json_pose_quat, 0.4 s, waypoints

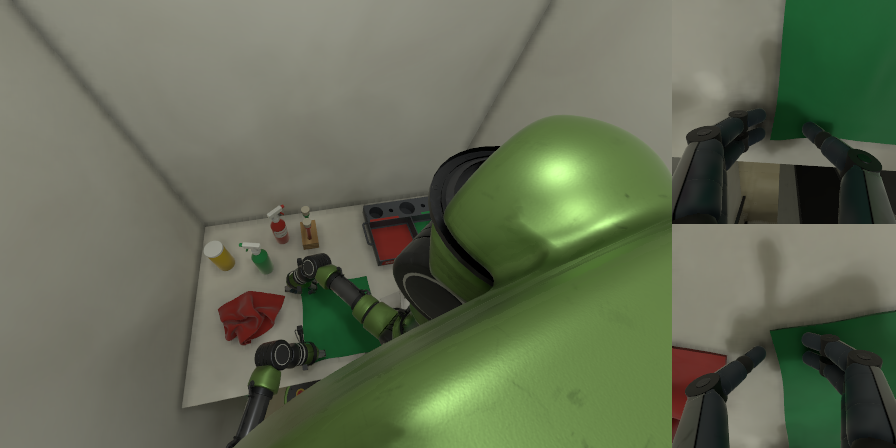R 404 -127 821, 0 0 -100, -50 -87 0, 39, tips 0 -29 145, 12 28 146, -12 28 146. L 198 -9 820, 0 0 -100, -48 -88 0, 40, tips 0 29 146, 12 -28 147, -12 -28 147. Base. Head -38 57. Camera 86 -43 1781, 42 -33 -84, -62 -78 0
{"right": {"position": [0.404, -0.127, 0.821], "rotation": [0.002, -0.967, 0.257, 0.001], "gripper": 0.039, "thumb": [0.000, -0.029, 0.145], "index": [0.012, 0.028, 0.146], "middle": [-0.012, 0.028, 0.146]}, "left": {"position": [0.198, -0.009, 0.820], "rotation": [0.000, 0.969, -0.248, -0.001], "gripper": 0.040, "thumb": [0.000, 0.029, 0.146], "index": [0.012, -0.028, 0.147], "middle": [-0.012, -0.028, 0.147]}, "base": [0.000, 0.000, 0.000], "head": [-0.669, 1.001]}

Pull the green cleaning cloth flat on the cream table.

{"right": {"position": [0.404, -0.126, 0.819], "gripper": 0.040}, "left": {"position": [0.198, -0.009, 0.816], "thumb": [0.000, 0.029, 0.145]}}
